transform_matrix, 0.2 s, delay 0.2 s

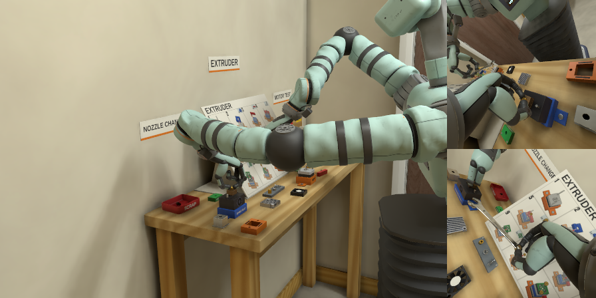R 502 -137 123, -1 0 -100, 99 10 -1, 0, tips 15 29 91, 15 49 92, 5 29 64. L 580 76 65, -1 0 -100, 72 69 0, 1, tips 15 -29 90, 17 -48 92, 6 -38 53. Base. Camera 295 1050 404, 29 -93 -22, -96 -29 -4
right matrix: -0.102 0.995 -0.007 0.502 0.995 0.102 0.002 -0.137 0.003 -0.007 -1.000 0.123; gripper: 0.000; thumb: 0.015 0.029 0.091; index: 0.015 0.049 0.092; middle: 0.005 0.029 0.064
left matrix: -0.690 0.724 -0.007 0.580 0.724 0.690 0.001 0.076 0.005 -0.004 -1.000 0.065; gripper: 0.001; thumb: 0.015 -0.029 0.090; index: 0.017 -0.048 0.092; middle: 0.006 -0.038 0.053
base: 0.000 0.000 0.000

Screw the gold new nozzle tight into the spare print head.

right matrix: -0.102 0.995 -0.007 0.502 0.995 0.102 0.003 -0.137 0.004 -0.007 -1.000 0.123; thumb: 0.019 0.055 0.070; index: 0.022 0.025 0.070
left matrix: -0.984 0.175 -0.003 0.581 0.175 0.984 0.005 0.077 0.004 0.005 -1.000 0.063; gripper: 0.005; thumb: 0.015 -0.027 0.090; index: 0.017 -0.051 0.092
